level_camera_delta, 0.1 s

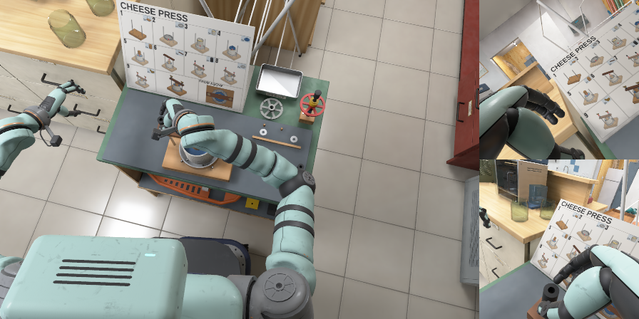R -207 822 361, -56 83 -3, -6 0 100, 17, tips 13 19 104, 13 60 105, 5 37 62. L -457 865 434, 30 89 35, -21 42 -88, 46, tips 13 -10 105, 18 -69 106, 3 -69 105. Base. Camera 1069, 0 96 29, 100 0 0

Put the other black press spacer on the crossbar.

R519490497500504500501t500500500i500500500m500500500 L500500500500500500499t500501500i500500500m500500500 B500500500
